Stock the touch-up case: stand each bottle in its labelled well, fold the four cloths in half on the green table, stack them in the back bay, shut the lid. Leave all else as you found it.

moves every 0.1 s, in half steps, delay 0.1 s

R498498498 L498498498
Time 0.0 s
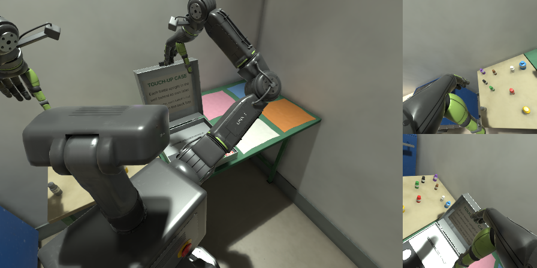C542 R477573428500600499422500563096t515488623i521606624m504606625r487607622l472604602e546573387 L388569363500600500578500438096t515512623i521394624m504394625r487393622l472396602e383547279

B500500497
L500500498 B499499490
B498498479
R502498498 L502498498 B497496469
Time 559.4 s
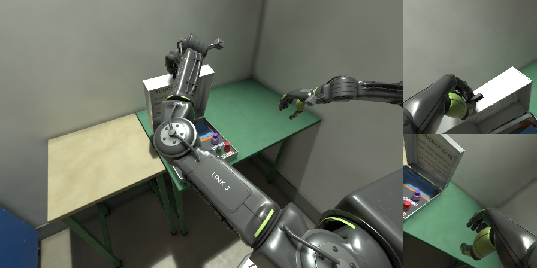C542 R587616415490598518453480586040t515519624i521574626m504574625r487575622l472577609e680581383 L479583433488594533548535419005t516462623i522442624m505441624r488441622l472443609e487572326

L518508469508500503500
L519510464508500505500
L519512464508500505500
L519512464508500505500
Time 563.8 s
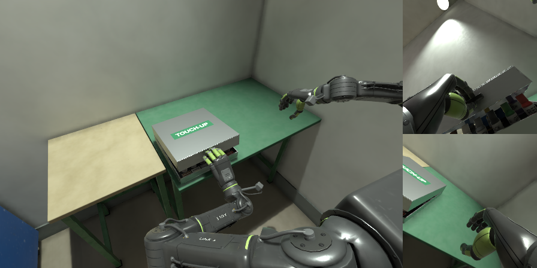C542 R587616415490598518453480586040t515519624i521574626m504574625r487575622l472577609e680581383 L511644380458527586514596477005t517463623i522443624m505442624r488441622l472443609e478625291

L498520496504498504500
L498520496506498504500
L498520496506498504500
L496520496504498504500
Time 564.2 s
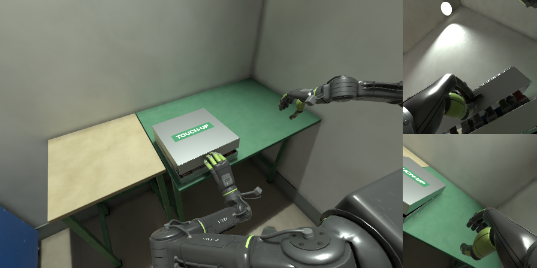C542 R587616415490598518453480586040t515519624i521574626m504574625r487575622l472577609e680581383 L511649379457522588511597481006t516463623i520443624m505442624r488441622l472443609e480628291

L496516498
L496514498504500502500
L496512498504500502500
L496510498502498502500
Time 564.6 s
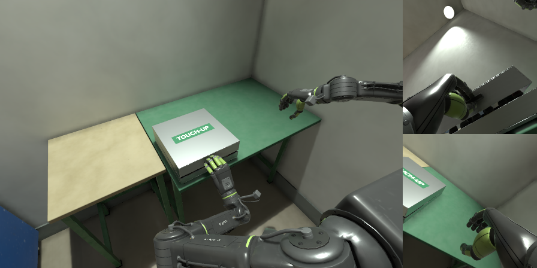C542 R587616415490598518453480586040t515519624i521574626m504574625r487575622l472577609e680581383 L512653378457519588509598484006t516463623i520443624m505442624r488441622l472443609e482631291

L496508500
L496508500502498502500
L496508498
L496508498502498502500
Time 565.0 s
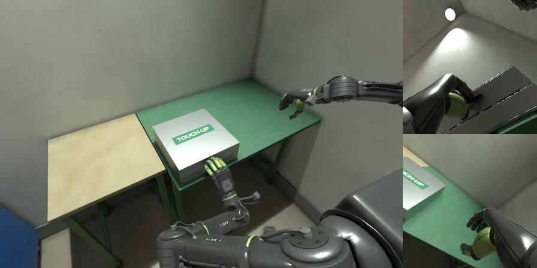C542 R587616415490598518453480586040t515519624i521574626m504574625r487575622l472577609e680581383 L512655378456516588508599486006t516463623i520443624m505442624r488441622l472443609e483632292

Lt500483494i500509497
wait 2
Rt500497500i500503500m500503500r500503500l500503500 Lt500492497i500505498m500502499
Lt500501500i500501500m500501500r500501500
Lt500502500i500498500m500498500r500498500l500498500
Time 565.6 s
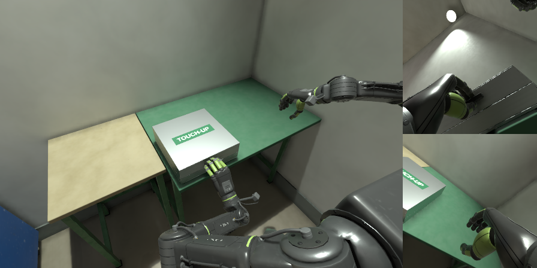C542 R587616415490598518453480586041t515519624i521575626m504575625r487575622l472577609e680581383 L512655378456515589508599487006t516462624i520442625m505441624r488441622l472443609e484633292

Lt500502500
hold
hold
Rt500497500i500502500m500502500r500502500l500503500 Lt500503500i499498500m500497500r500497500l500497500
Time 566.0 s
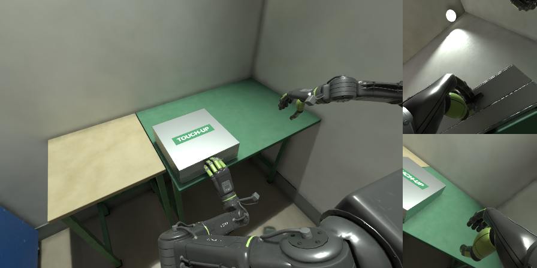C542 R587616415490598518453480586046t515517624i521577626m504577625r487578622l472580609e680581383 L511656378456515588508599487011t516464624i520439625m505438624r488438622l472442609e484633292

hold
Rt500498500i500502500r500502500 L500498498
Li500498500m500501500
Rt500497500i500503500m500503500r500503500l501502500 Lt500505500i500494499m500498500r500496500l500492500
Lt499506501i501493500m500497501l500492500
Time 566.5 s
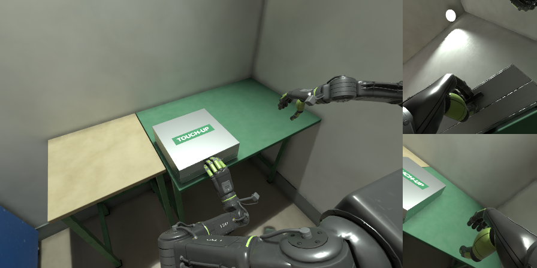C542 R587616415490598518453480586050t515514624i521579626m504579626r487580622l472582609e680581383 L511656378456516588508599486015t516467624i519437625m505436624r488436622l472439609e484633292

Ll501493500
Li501498501
Rt500497500i500503500m500503500r500503500l500502500 L502496494t500504500i501496501m499494501r500497500l500496500
L507494487t500503500m499494501r500498500l500497500
